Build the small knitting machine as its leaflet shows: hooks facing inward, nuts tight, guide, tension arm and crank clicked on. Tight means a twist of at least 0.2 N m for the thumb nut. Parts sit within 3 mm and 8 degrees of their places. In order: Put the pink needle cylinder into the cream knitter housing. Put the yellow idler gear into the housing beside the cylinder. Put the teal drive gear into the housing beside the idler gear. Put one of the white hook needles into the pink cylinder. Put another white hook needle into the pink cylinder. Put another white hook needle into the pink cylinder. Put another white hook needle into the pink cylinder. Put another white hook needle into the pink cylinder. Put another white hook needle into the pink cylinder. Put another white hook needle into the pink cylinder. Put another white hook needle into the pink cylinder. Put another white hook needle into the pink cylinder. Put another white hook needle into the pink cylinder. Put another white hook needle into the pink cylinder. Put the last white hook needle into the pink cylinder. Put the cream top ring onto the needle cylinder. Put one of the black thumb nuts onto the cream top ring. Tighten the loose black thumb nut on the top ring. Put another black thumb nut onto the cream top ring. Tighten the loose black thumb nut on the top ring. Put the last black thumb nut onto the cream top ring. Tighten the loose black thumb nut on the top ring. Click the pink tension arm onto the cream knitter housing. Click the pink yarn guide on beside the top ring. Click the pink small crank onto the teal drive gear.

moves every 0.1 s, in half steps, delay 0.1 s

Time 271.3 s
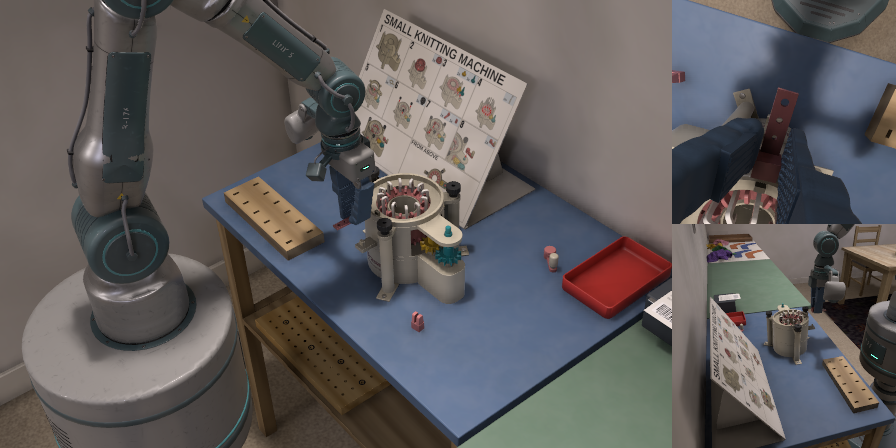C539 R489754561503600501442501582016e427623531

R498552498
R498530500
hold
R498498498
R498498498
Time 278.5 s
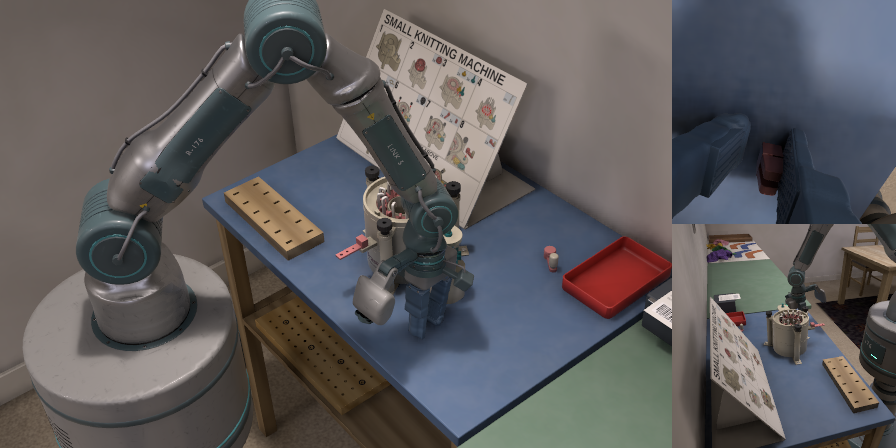C539 R515794527492599492430488430026e472647527

hold
hold
hold
hold
hold
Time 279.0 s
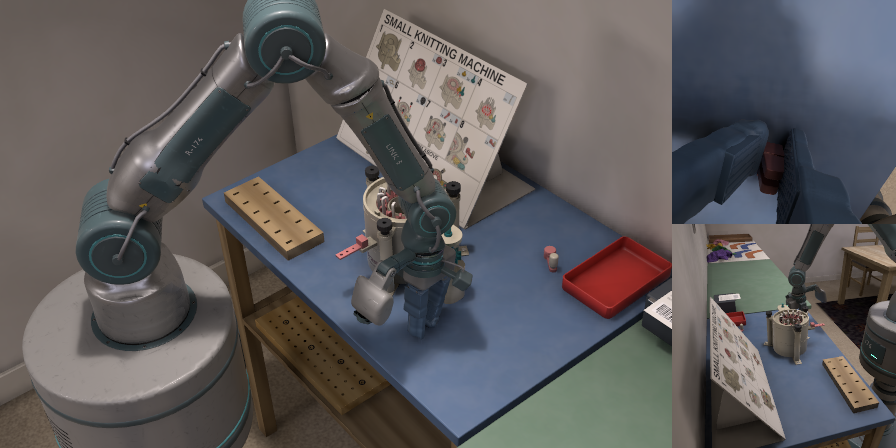C539 R515794527492599492430489430013e472647527

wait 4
R498496500
hold
hold
hold
R493482497
R487470492
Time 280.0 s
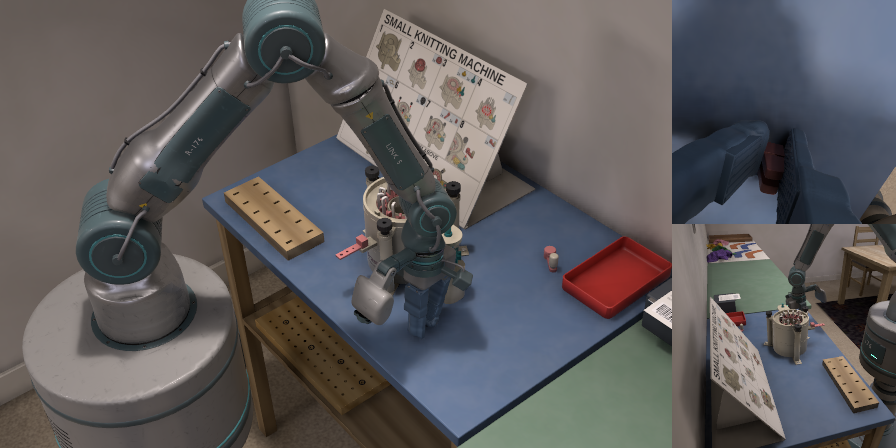C539 R515793527492599492430489430013e472647527

R470474476
R456488464
R458502466
R470510478498500500500
R484510490
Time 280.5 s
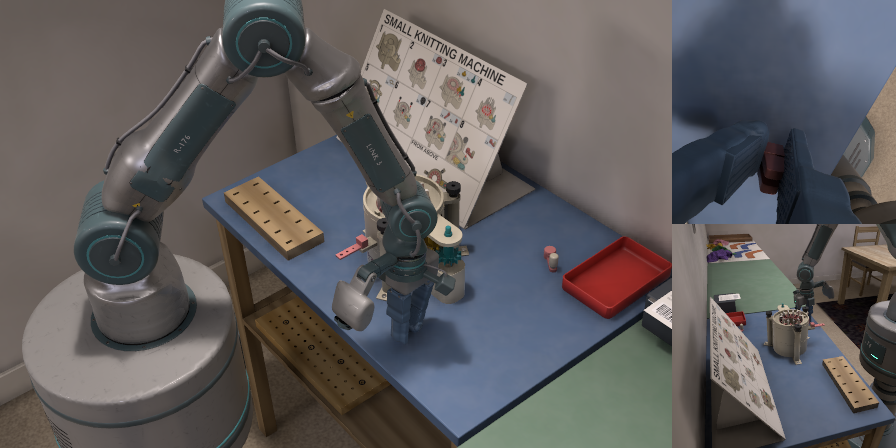C539 R507790521493599492429489430013e467642524

R493502497
hold
hold
R498506498
R496512499500500500512
hold
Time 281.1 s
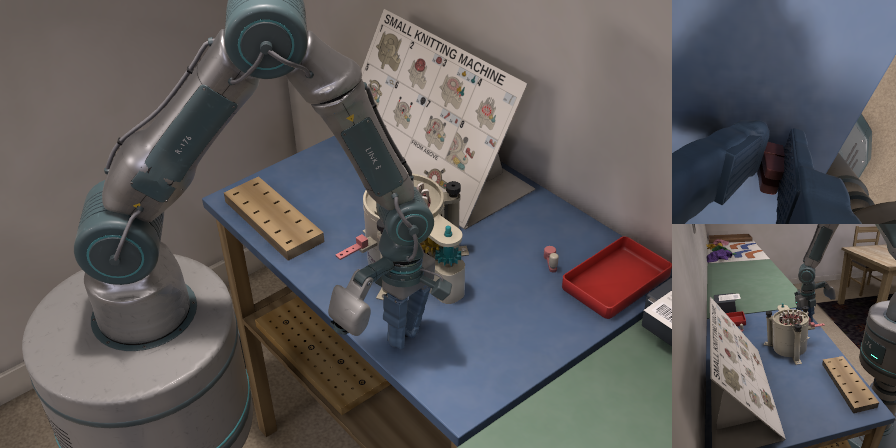C539 R506792520492599491430488430013e468643523

R498502500
R498498500
hold
hold
R498494500
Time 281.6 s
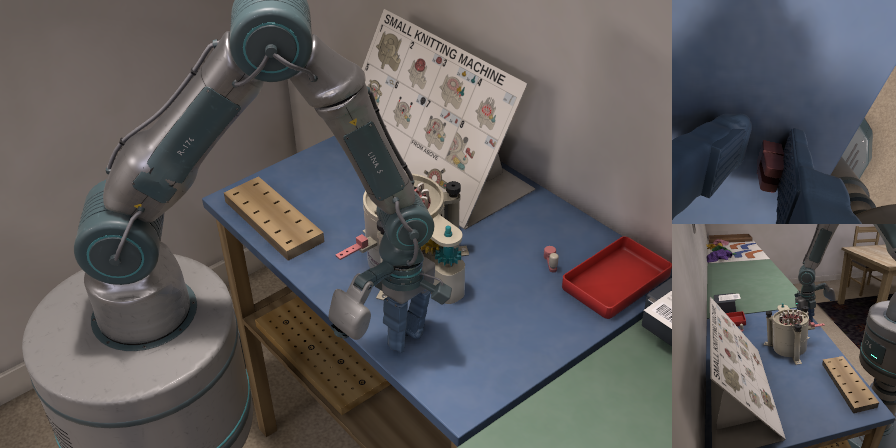C539 R506793520492599491430488430025e469644523

R496470499
R496444499500504500500
R494428501502520500500
R495430505504542497500
R493454507503572495500
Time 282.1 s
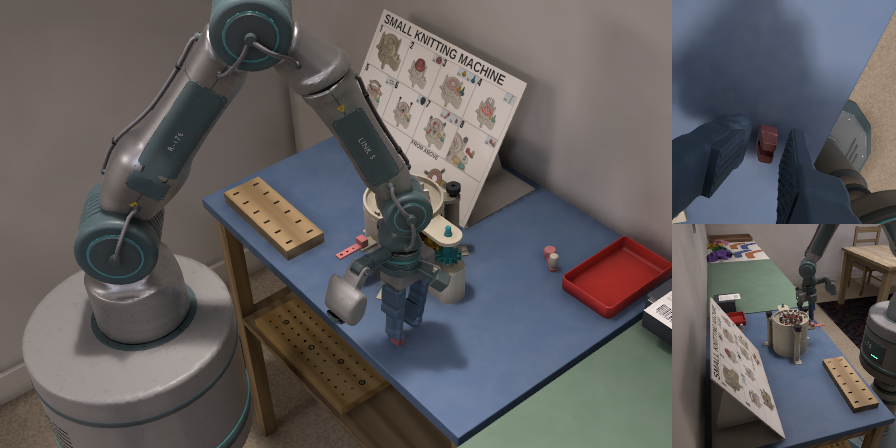C539 R505784519492599492426489434025e461638522

R491480509503594493500
R491494509503604493500
R491494509501606492500
R489494508499606492500
R491496509499602492500
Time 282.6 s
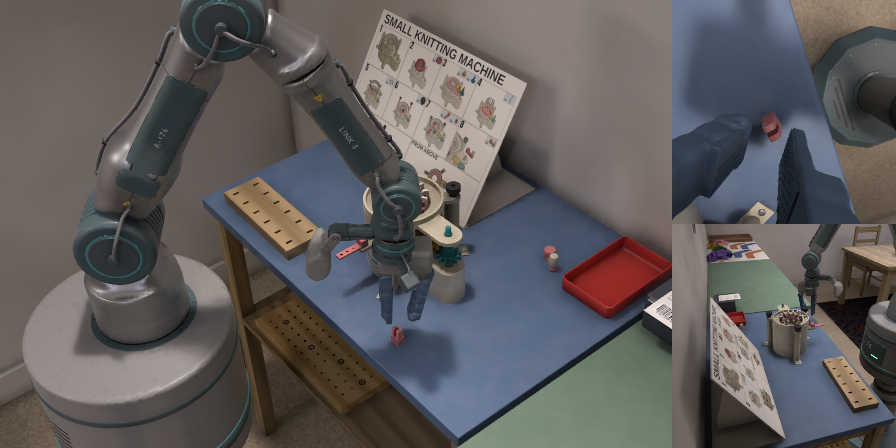C539 R504778521495600500401495510025e455633521

R493504507499586494500
R495512505499566496500
R494510503500536498500
R496502501500512498500
hold
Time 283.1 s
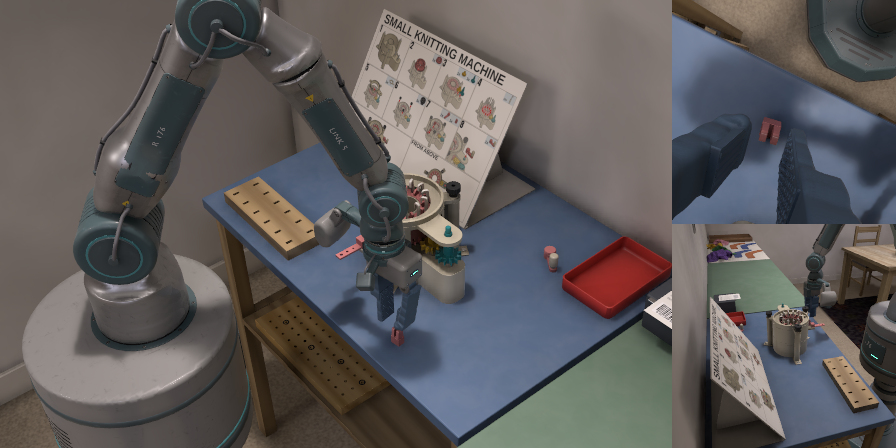C539 R503779523500600500429500570025e454633521

hold
R500512500500498500500
R500528502500496500500
R500534502
R498532500
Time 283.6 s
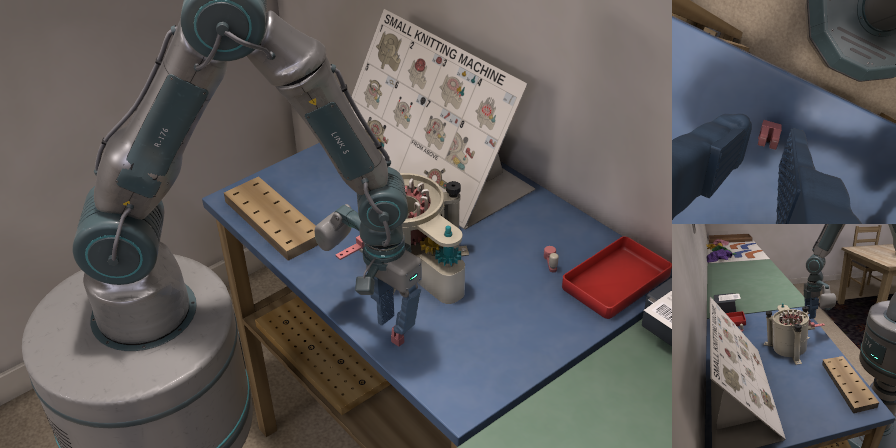C539 R503782523500600500429500571025e456634521

R500528498
R499524496
R500512498
hold
hold
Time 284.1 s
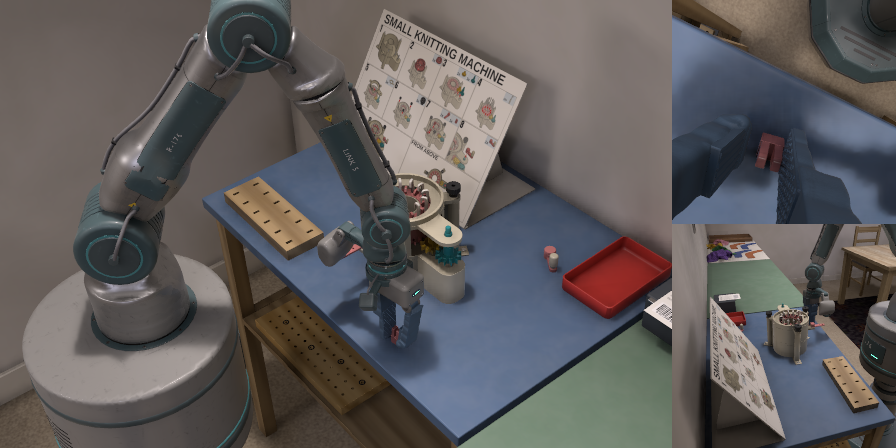C539 R503790523500600500429500570025e463639521

R498498500500500500475
hold
hold
hold
hold
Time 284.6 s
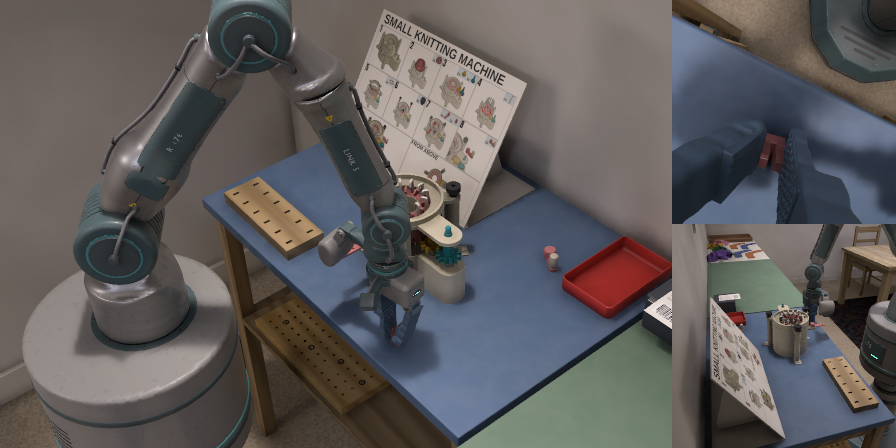C539 R503790523500600500429500570014e463639521

hold
R497468505
R496438511
R493412531500502500500
R492400552500506500500
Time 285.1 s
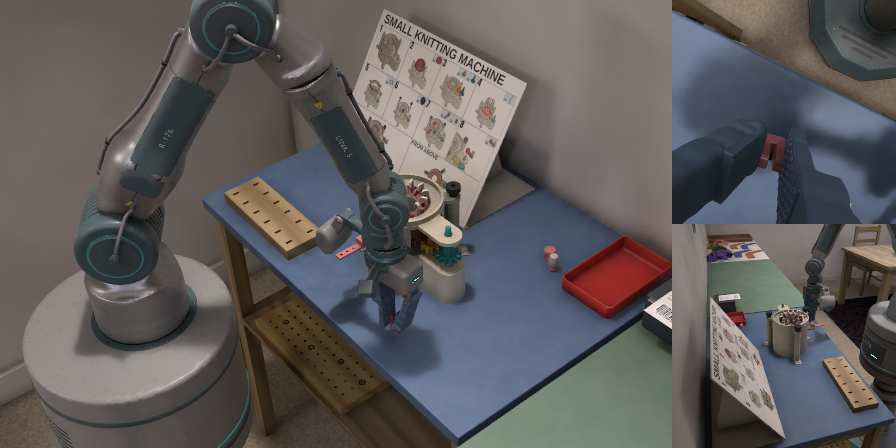C539 R503784524500600500429500570014e457635522

R492392566500508500500
R488392569500506500500
R488392571500506502500
R489396572500508502500
R487416589502510502500
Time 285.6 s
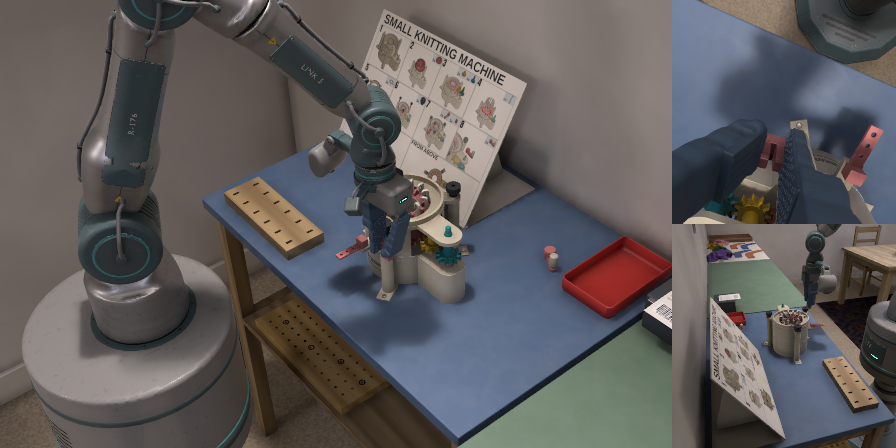C539 R501754542501600499434501575014e435624526

R485442603502510502500
R485474605502510502500
R488502595502508502500
R491528558502506500500
R495542521
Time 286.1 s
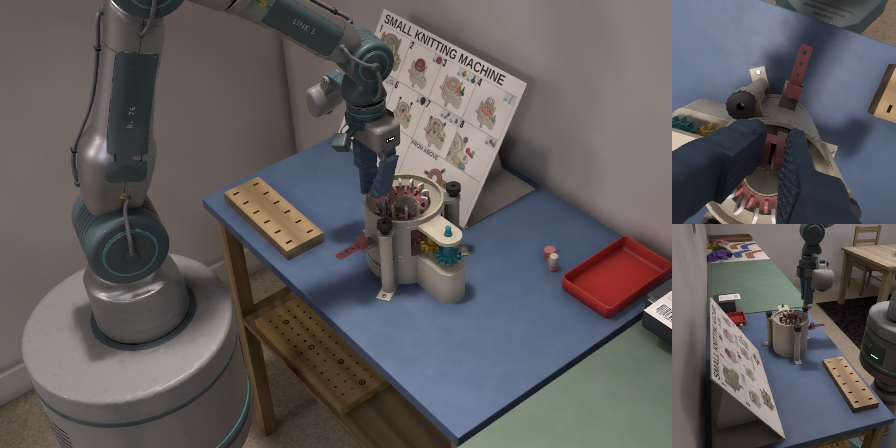C539 R499745566500600500440501580014e429623532

R498530502
hold
hold
hold
R498508498503498504500
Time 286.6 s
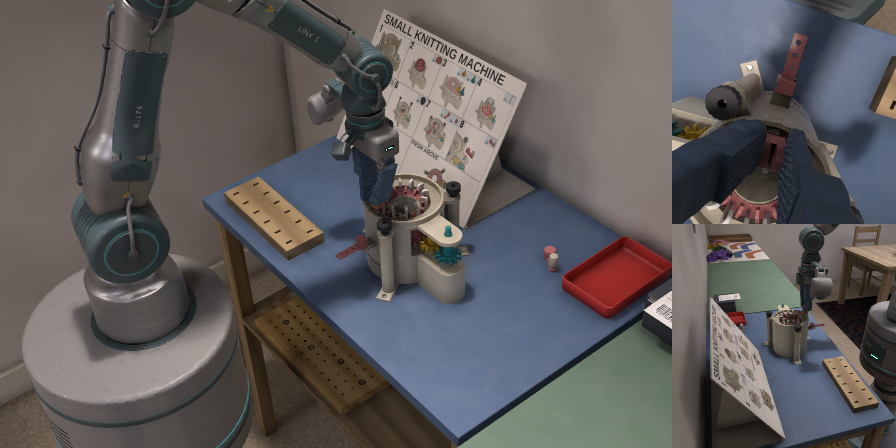C539 R498750567501600500441500581014e432625534

R498516498503498508500
R498518498503498506500
R498514498
R498508498
hold
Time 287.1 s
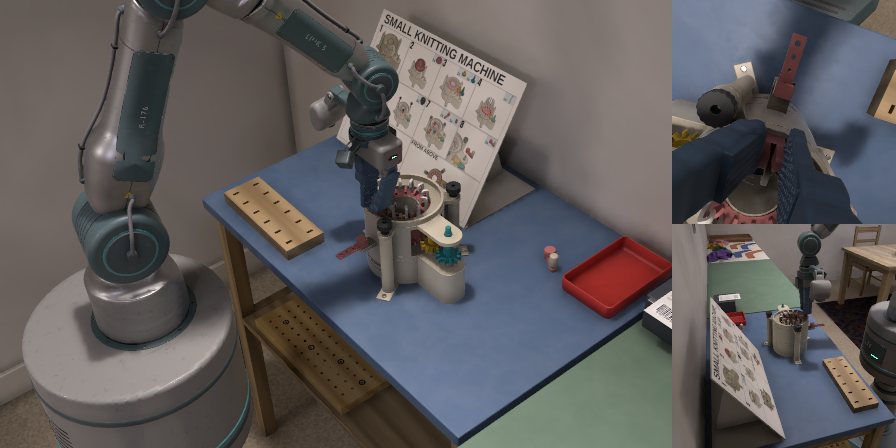C539 R498754567497600502440496580014e436626535

hold
hold
R498504500
R498512500
R498516500
R498520500
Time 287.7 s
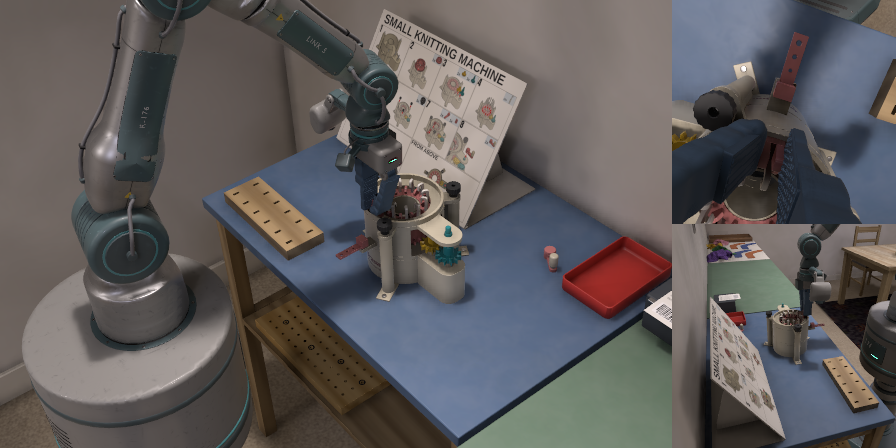C539 R498755567497600502440497580014e437626536

hold
hold
R498506500
R498494500
R498492500
